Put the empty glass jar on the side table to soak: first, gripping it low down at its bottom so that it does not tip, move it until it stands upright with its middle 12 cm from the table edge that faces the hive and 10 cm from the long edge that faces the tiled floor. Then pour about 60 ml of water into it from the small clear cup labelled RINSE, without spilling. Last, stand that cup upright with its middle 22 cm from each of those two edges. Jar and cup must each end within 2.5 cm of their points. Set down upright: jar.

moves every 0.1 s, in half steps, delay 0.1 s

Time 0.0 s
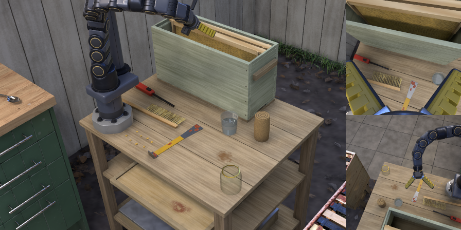C538 R505692612524566571584522450088e445647581

hold
R500506496500504500500
R502512486501514497500
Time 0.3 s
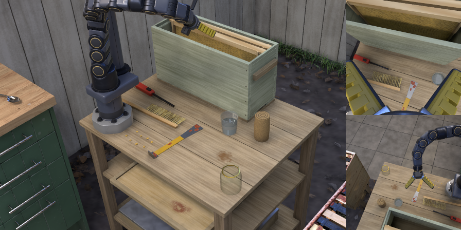C538 R505692612525566571584522450088e445647581

R502520477502522495500
R503524470502526495500
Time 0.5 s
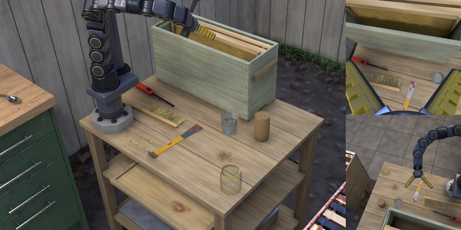C538 R505693610530566569580521445088e443648580

R505530464502528495500
R506534459501530493500
